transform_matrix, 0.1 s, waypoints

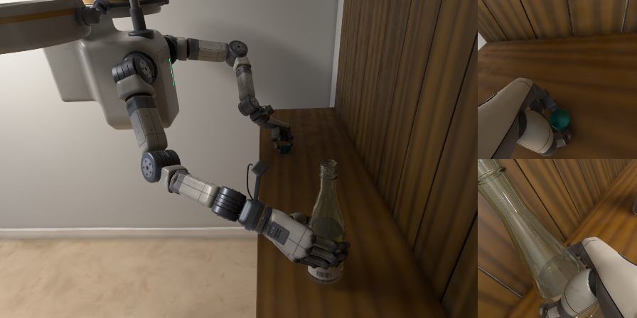R 556 -543 132, 84 36 -40, 39 -92 0, 63, tips 14 5 125, 19 82 125, 4 84 126, -13 86 122, -28 84 110. L 494 48 15, 20 -28 -94, -81 -58 1, 16, tips 16 -25 124, 16 -67 125, 7 -45 62, -10 -43 56, -22 -42 51. Camera 427 -1026 599, -9 86 -50, 100 7 -7
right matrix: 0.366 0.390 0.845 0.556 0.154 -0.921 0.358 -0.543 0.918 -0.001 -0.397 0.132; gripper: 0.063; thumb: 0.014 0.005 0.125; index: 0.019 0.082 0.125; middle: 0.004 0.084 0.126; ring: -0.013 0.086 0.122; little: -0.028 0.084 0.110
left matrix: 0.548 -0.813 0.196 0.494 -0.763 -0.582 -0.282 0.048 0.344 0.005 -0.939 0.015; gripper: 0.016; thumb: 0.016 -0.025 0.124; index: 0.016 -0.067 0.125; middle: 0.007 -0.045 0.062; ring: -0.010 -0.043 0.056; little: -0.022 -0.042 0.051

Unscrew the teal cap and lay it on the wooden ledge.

right matrix: 0.376 0.379 0.845 0.556 0.158 -0.925 0.345 -0.546 0.913 0.004 -0.408 0.119; gripper: 0.049; thumb: 0.018 0.056 0.115; index: 0.020 0.050 0.117; middle: 0.005 0.066 0.122; ring: -0.013 0.078 0.121; little: -0.027 0.082 0.110
left matrix: 0.551 -0.812 0.192 0.493 -0.761 -0.584 -0.283 0.048 0.342 0.010 -0.940 0.012; gripper: 0.001; thumb: 0.016 -0.038 0.121; index: 0.017 -0.055 0.122; middle: 0.007 -0.045 0.063; ring: -0.010 -0.041 0.057
